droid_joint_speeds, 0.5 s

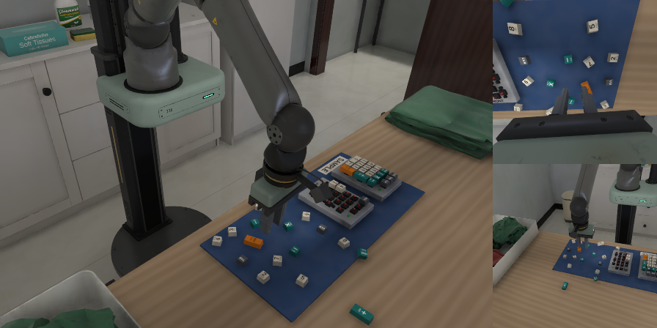R joints 18 52 10 82 -12 53 -7, 613 -123 57, -10 0 -99, 6 -100 0, 24. Torso joints 521. Base. Camera 978 -572 596, -57 59 -57, 70 71 2

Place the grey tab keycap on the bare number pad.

[0.17, 0.16, -0.04, -0.27, -0.03, 0.16, -0.26, 0.78, 0.000, 0.000, 0.000, 0.000]
